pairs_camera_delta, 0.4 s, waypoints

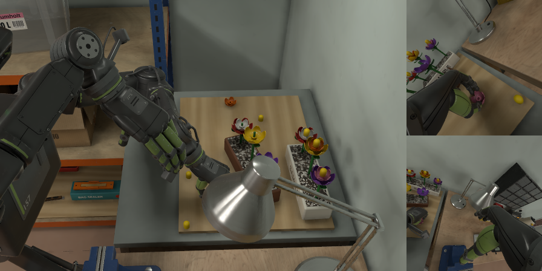R -94 25 833, 1 71 70, 93 26 -27, 96, tips 15 -12 123, 21 106 124, 4 106 125, -13 107 122, -28 104 102. L 28 172 1199, 0 72 70, -95 -21 21, 24, tips 15 -27 124, 24 -66 126, 6 -65 124, -10 -41 61, -22 -40 55. Base. Camera 998, 0 -71 -70

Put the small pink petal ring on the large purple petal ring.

R: position x=+0 y=+0 z=+0 | L: position x=+1 y=-20 z=-19 rotation rx=-0.1 ry=+0.4 rz=+0.3 grip=-15 thumb thumb_x=+1 thumb_y=-3 thumb_z=-1 index index_x=-1 index_y=+2 index_z=-1 middle middle_x=+0 middle_y=+1 middle_z=-1 ring ring_x=+0 ring_y=-1 ring_z=-2 little little_x=+0 little_y=+0 little_z=+0 | base forward=+0 left=+0 turn_left=+0.0
